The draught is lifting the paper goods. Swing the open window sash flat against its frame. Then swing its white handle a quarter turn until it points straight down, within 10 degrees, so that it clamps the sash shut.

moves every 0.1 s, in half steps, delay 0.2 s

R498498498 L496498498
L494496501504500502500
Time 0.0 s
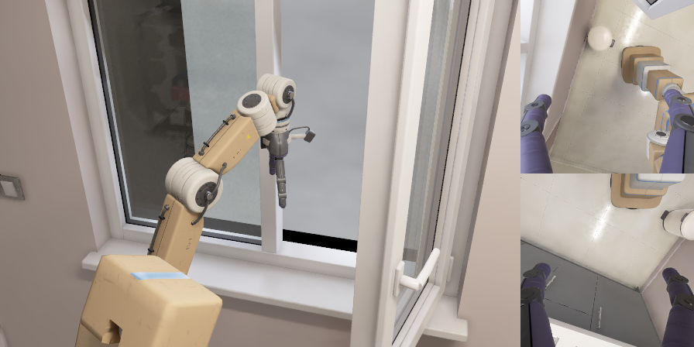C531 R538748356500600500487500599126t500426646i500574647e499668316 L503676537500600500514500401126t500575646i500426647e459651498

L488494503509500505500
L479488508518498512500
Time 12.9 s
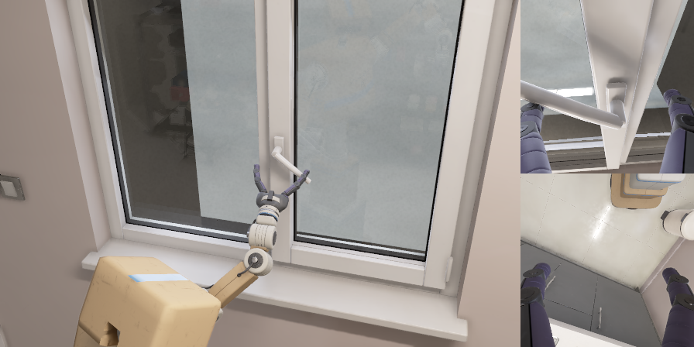C531 R538748355500600500487500599126t500426646i500574647e500668317 L507714620524463590403500526126t500574646i500421644e450770533

L441534527501494512500i500513505
L445526527501494512500i500516506
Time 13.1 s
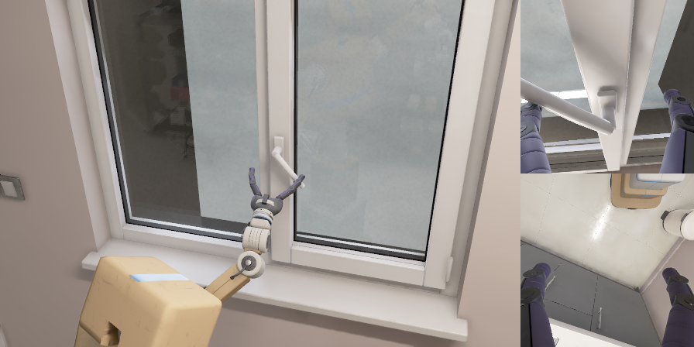C531 R538748355500600500487500599126t500426646i500574647e500668317 L503717621525463589403497526126t500574646i500419643e444771533

L450520524i500518507
L458514521501494508500i500521509
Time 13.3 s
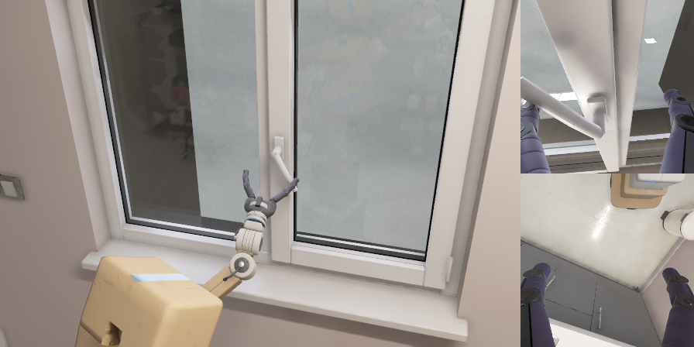C531 R538749355500600500487500599126t500426646i500574647e499668317 L498720623526463589403495526126t500574646i500417642e439772533

L464512518i500524509
L468508518i500526510
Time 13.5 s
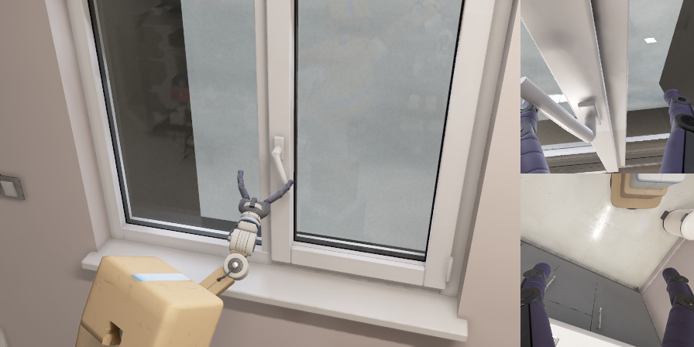C531 R538748355500600500487500599126t500426646i500574647e499668316 L494721624526463589404493525126t500574646i500416641e435772533

L470508518i500529511
L470506518501494506500i500531511
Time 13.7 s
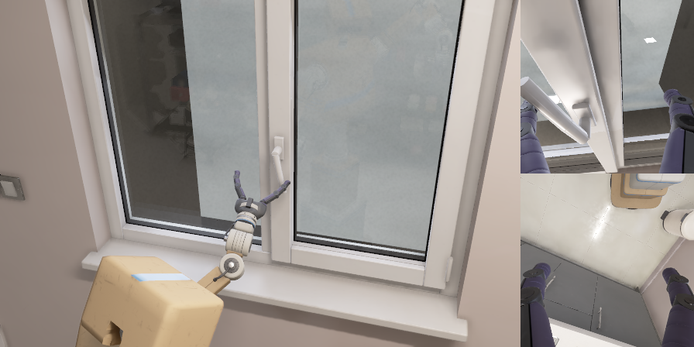C531 R538748355500600500487500599126t500426646i500574647e499668316 L492722625526464589403492525126t500574646i500415641e432772533

L468506518i500533511
L472506517i500533511
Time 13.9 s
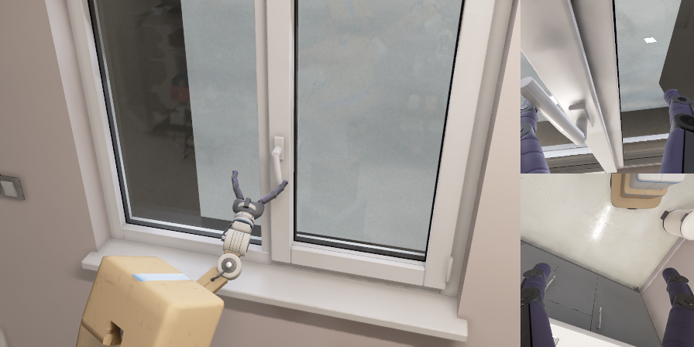C531 R538748355500600500487500599126t500426646i500574647e499668316 L490722625526464589404492525126t500574646i500416642e431772533

Li500535511
Li500537511
